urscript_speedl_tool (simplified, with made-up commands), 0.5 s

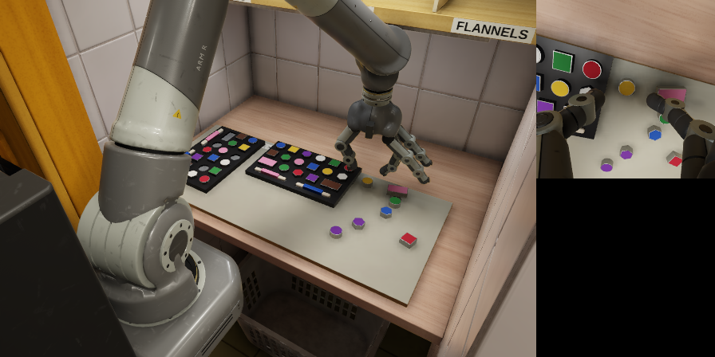R 212 574 755, 3 100 4, 93 -1 -36, 52, tips 0 -38 176, 30 125 157, 0 37 178, -30 124 157. Camera 647, -3 63 78, 100 4 0

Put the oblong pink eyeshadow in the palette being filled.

speedl(in_tool([-0.019, 0.136, 0.027, 0.00, 0.01, -0.09]), a=5)
rq_move(168)
set_thumb([0.000, 0.000, 0.000])
set_index([0.000, 0.000, 0.000])
set_middle([0.000, 0.000, 0.000])
set_ring([0.000, 0.000, 0.000])
